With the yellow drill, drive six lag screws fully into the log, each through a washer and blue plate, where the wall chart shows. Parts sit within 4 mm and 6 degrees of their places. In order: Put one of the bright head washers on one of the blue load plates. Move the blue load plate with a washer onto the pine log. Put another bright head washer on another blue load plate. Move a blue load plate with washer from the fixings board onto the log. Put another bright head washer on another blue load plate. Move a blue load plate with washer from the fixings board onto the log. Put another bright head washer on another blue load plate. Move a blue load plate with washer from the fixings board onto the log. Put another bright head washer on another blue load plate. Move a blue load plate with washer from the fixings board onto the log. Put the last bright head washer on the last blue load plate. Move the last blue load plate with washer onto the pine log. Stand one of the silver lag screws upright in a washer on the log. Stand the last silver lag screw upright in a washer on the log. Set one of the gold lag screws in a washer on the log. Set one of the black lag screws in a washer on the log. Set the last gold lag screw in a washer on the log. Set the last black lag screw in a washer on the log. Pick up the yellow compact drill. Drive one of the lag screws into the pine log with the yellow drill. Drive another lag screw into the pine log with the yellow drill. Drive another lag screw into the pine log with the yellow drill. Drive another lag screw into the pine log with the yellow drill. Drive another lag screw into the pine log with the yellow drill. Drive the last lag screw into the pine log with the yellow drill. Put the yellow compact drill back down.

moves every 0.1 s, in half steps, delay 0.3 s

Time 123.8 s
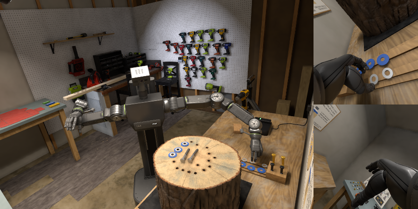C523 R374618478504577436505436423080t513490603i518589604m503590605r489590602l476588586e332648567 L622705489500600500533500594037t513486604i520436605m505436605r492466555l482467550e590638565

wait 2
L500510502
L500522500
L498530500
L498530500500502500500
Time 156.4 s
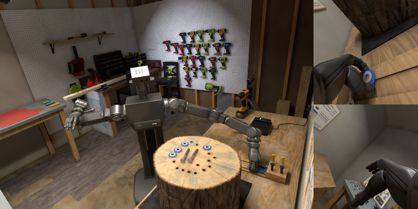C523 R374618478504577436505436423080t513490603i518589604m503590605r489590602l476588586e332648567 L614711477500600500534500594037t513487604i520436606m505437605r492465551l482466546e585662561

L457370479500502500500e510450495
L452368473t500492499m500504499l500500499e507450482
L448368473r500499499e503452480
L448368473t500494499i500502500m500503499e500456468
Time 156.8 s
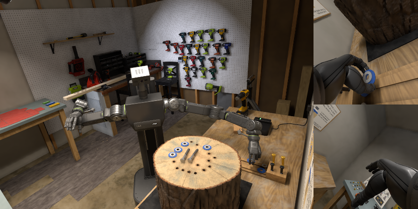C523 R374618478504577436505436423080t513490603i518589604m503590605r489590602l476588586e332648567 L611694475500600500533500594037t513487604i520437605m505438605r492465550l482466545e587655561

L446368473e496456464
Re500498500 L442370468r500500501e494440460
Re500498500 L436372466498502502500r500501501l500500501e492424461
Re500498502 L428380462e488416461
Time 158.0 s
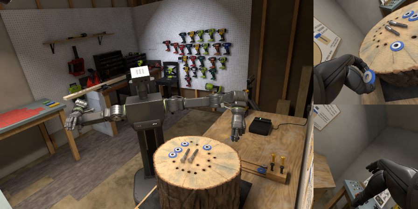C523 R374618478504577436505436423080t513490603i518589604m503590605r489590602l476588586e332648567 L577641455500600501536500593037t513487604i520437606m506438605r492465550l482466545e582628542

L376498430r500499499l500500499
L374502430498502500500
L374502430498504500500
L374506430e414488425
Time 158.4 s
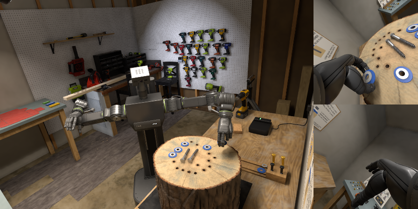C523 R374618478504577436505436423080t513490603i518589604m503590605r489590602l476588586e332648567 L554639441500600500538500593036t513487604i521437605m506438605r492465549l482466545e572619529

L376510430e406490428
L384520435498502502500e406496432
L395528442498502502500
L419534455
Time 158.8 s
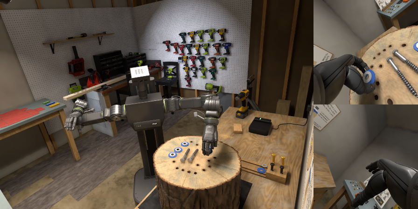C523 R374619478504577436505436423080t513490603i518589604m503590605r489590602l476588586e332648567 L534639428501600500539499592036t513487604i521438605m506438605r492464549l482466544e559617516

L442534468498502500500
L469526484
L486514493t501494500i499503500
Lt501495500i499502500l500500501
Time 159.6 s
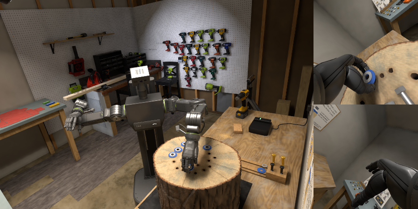C523 R374619478504577436505436423080t513490603i518589604m503590605r489590602l476588586e332648567 L514646417500600500541500591037t514487605i520437606m506438605r492464549l482466544e545619507

hold
hold
L502498504
L504498504
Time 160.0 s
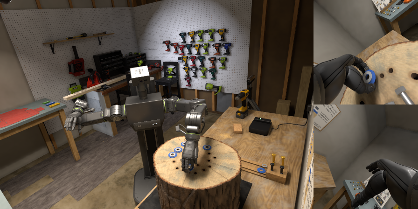C523 R374619478504577436505436423080t513490603i518589604m503590605r489590602l476588586e332648567 L514646417500600500541500591037t514487605i520437606m505438605r492465550l482466545e545619507

hold
L504498504
hold
Lt499494499
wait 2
L500508504
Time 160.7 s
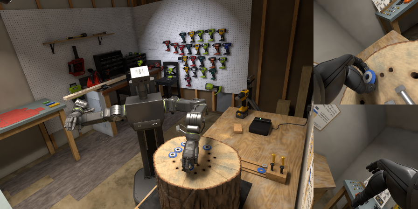C523 R374619478504577436505436423080t513490603i518589604m503590605r489590602l476588586e332648567 L515646417500600500541500591037t514487605i520437606m505438605r492465550l482466545e546619507

L500518504
L500522504
L502520502
L502516502
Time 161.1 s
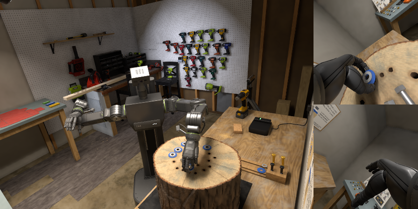C523 R374619478504577436505436423080t513490603i518589604m503590605r489590602l476588586e332648567 L515647417500600500541500591037t513487604i520437606m505438605r492465550l482466545e546620507

L502516504
hold
hold
hold
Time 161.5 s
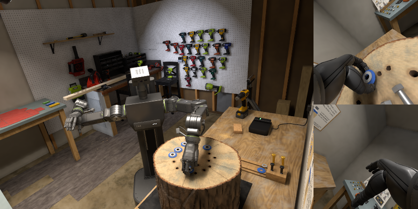C523 R374619478504577436505436423080t513490603i518589604m503590605r489590602l476588586e332648567 L514650417500600500541500591037t513487604i520437606m505438605r492465550l482466545e547621507

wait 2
Lt500497500i500501500m500502500
Lt500499500i500499500m500501500
Lt500501500m500499500
Lt500502500i500498500m500498500
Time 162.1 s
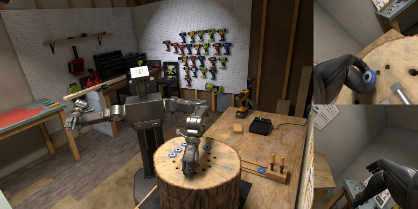C523 R374619478504577436505436423080t513490603i518589604m503590605r489590602l476588586e332648567 L514651417500600500541500591037t513487604i520437606m506438605r492465550l482466545e548622508

Lt500502500i500497500m500497500
Lt500502500i500496500m500497500
Lt500501500i500496500
Li500496500
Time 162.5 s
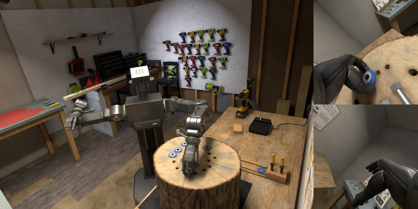C523 R374619478504577436505436423080t513490603i518589604m503590605r489590602l476588586e332648567 L514651417500600500541500591040t513489604i520436605m506436605r492465550l482466545e548622508

hold
hold
hold
R502490502e500492496 L502492502e496488498
R502474502e500478496 L502476502e496474498
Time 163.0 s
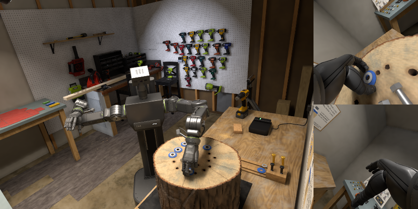C523 R374619478504577436505436423080t513490603i518589604m503590605r489590602l476588586e332648567 L514652417500600500541500591044t513490604i520432605m506434605r492465550l482466545e548622508

R502456502e500458496 L502456502i500499500m500499500r500500501l500500501e494458498
R502440504e498444494 L502440502i500501500m500498500r500501502e492450498
R502442504e500444496 L502442502r500502503l500500501e492450498
R502446502e500448496 L502446502i500501500l500500501e494452498
R500452502e500452498 L502452502t500499500r500500502l501502503e496454498
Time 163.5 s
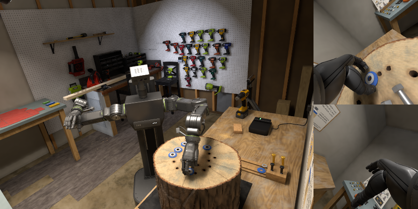C523 R374614478504577436505436423080t513490603i518589604m503590605r489590602l476588586e331643566 L514647417500600500541500591045t513490604i520431605m506433605r492465550l482466545e547616508

R500452502e500454498 L502452502r500500502e498456498
R502450502e500450500 L502450504r500499503e498452498
R502450502e500450500 L502450504r500500501l500500501e498454498
R502454502e500452500 L502454504r500499501l500500501e498454498
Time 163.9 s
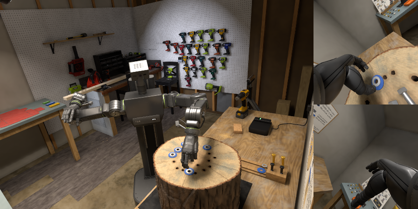C523 R374606478504577436505436423080t513490603i518589604m503590605r489590602l476588586e331636566 L514639417500600500541500591045t513490604i520432605m506432605r492467553l482466547e547610508

R502464502e502462504 L502466502e500460498
Re502474502
hold
hold
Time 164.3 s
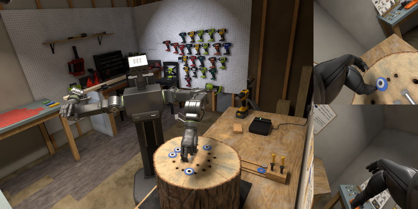C523 R374598478504577436505436423080t513490603i518589604m503590605r489590602l476588586e331628566 L514631417500600500541500591045t513490604i520432605m506432605r492467555l482468549e547602508

hold
hold
L502496504
R502498504 L506498506 B500500498
L510498507500498500500 B500501496
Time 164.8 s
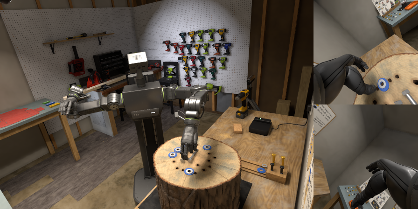C523 R374596477504577436505436423080t513490603i518589604m503590605r489590602l476588586e332625567 L514629417500600500541500591045t513489604i520432605m506432605r492466555l482468550e548599508

L514498507 B500501494
L519498509500496500500 B500501493
L523498509500496500500 B500501492
L527498512500494500500 B500502490
L531498514500494502500 B500502488
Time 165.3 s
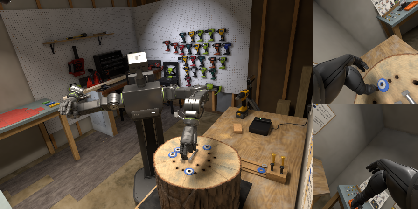C523 R373596479503577436504436423080t513490603i518589604m503590605r489590602l476588586e332626568 L514629417500600500541500591045t513489604i520432605m506432605r492466555l482468550e548599507

L537498514500494502500 B500502487
L541498517500492500500 B500502486
L543498517500492500500 B500502485
L545498519500492500500 B500503483
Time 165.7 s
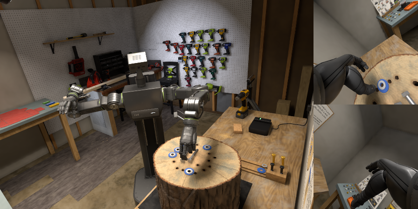C523 R370596481502577436502436423080t513490603i518589604m503590605r489590602l476588586e332626572 L513629417500600500541500591045t513489604i520432605m506432605r492466555l482468550e550599506

L549498519500492500500 B500503482
L553498521500490500500 B500503481
L557500522500490500500 B500503480
L559500524502488500500e538496526 B500503479
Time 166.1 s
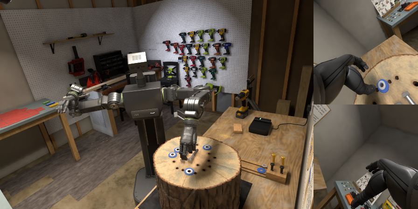C523 R366596486498577436498436423080t513490603i518589604m503590605r489590602l476588586e332626580 L513629417500600500542500591045t513489604i520432605m506432605r492466555l482468550e553599505

L561500524502488500500 B500504478
L561498524500488500500 B501504477
L565498524500488500500 B501504477
L565498524500488500500 B500503477
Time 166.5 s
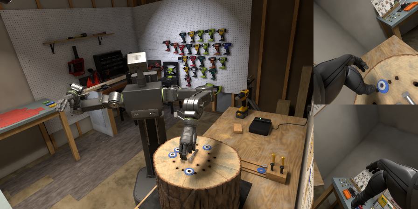C523 R361596492494577436493436424080t513490603i518589604m503590605r489590602l476588586e334625588 L513629417500600500541500591045t513489604i520432605m506432605r492466555l482468550e556599504

L565500526500488500500 B500504476
L564498528500488500500 B500504475
L569498526502488500500 B500504475
L569498526502488500500 B500504476
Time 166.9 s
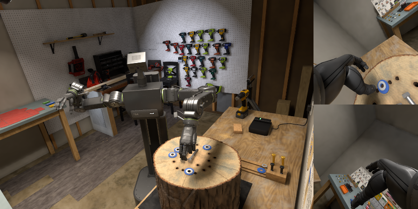C523 R356596499490577437488436424080t513490603i518589604m503590605r489590602l476588586e335625597 L513629416500600500542500591045t513489604i520432605m506432605r492466555l482468550e559600502

L567498526500488500500 B500504476
L567498526500488500500e542500537 B500504476
L567498526500486500500e540502535 B500503476
L565500526502486500500 B500503476
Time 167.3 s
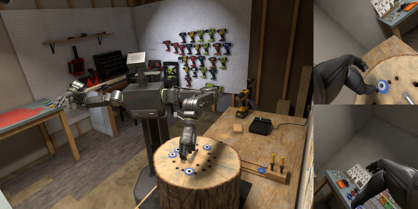C523 R352596507485577438482436425080t513490603i518589604m503590605r489590602l476588586e338625606 L513629417500600500542500591045t513489604i520432605m506432605r492466555l482468550e562601500

L563500524500488500500 B500504476
L563500524500488500500 B500504477
L563498522500488500500 B500503479
L559498522500490500500 B501503480
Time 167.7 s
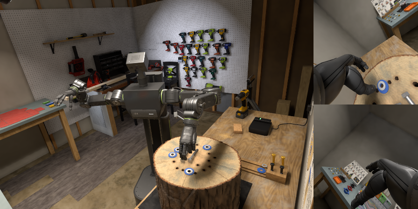C523 R348596516480577439477436427080t513490603i518589604m503590605r489590602l476588586e341625615 L513629417500600500542500591045t513489604i520432605m506432605r492466555l482468550e564602498

L555498521502490500500 B501503480
L553500521502490498500 B500503480
L551500519500490498500 B500503482
L549498521500490500500 B500503483
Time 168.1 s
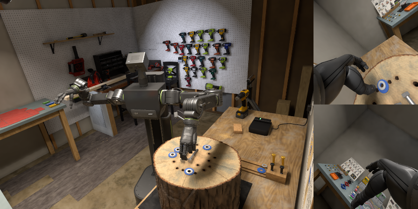C523 R345596523477577440472436429080t513490603i518589604m503590605r489590602l476588586e345625622 L513629417500600499542501591045t513489604i520432605m506432605r492466555l482468550e565604497

L545498517500492500500 B500503485
L539498514500492500500 B500502486
L535498514500494500500 B500502487
L533498514500494500500 B500502488
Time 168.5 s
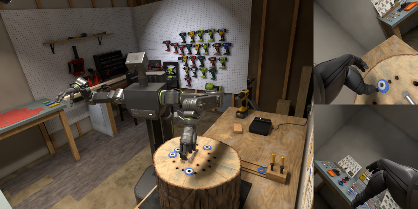C523 R343596529473577442468436430080t513490603i518589604m503590605r489590602l476588586e348625628 L514629417500600500541500591045t513489604i520432605m506432605r492466555l482468550e566606496

L529498514 B500502490
L525500510500496500500 B500501492
L520500507500496500500 B500501493
L516498507 B500501495
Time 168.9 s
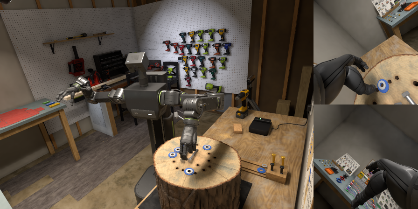C523 R341596534471577443466436431080t513490603i518589604m503590605r489590602l476588586e350625632 L514629417500600500541500591045t513489604i520432605m506432605r492466555l482468550e567608495

L512498507 B500501497
L508498504500498500500
hold
hold
